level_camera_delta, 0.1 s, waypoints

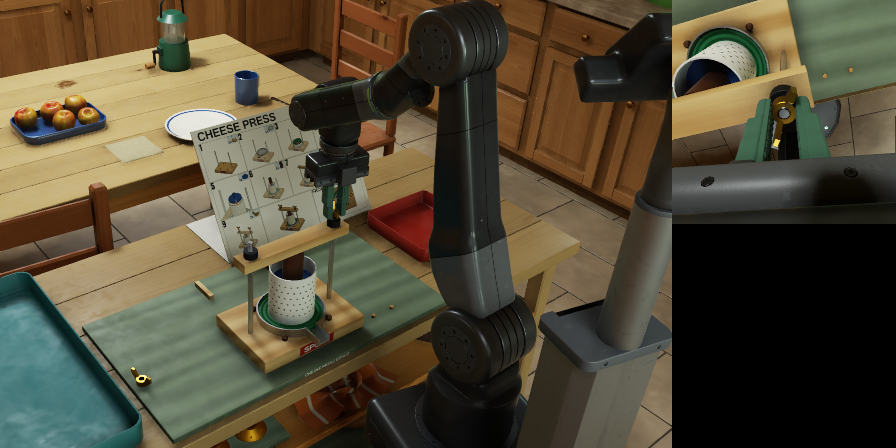R 42 787 1286, 0 100 0, 87 0 49, 18. Base. Camera 1044, 3 54 84, 100 -6 0

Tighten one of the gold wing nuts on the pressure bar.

R500499500500610500483 B500500500
